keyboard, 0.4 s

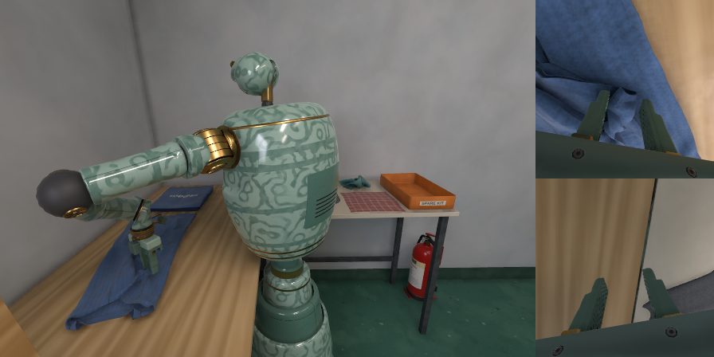R -52 391 1407, -11 98 14, 95 6 31, 43. L -412 523 710, 0 100 -1, 83 0 -56, 37. Base. Camera 1357, -1 31 95, 100 4 0

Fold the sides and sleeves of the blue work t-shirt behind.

L> f8 e1
